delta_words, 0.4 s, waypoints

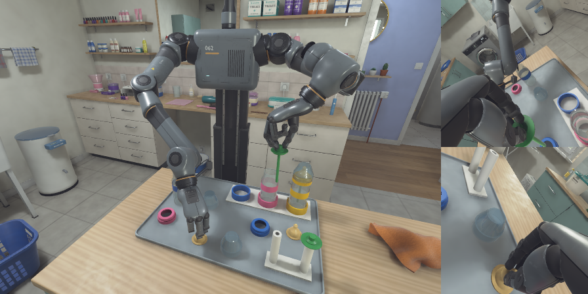R -62 502 464, 0 100 0, 39 0 -92, 4, tips 16 36 124, 24 55 125, 6 58 125, -13 41 60. L 168 248 538, 1 100 0, 98 -1 -19, 6, tips 17 -33 124, 24 -55 125, 6 -56 125, -14 -43 57. Camera 550, 0 44 90, 100 0 0

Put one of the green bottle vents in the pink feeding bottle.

R right 0 close 4t500505499i500498499m500497499r500500500 L right 14 down 10 away 90 cw 11 close 6t501491498i500505498m500503499r500500500
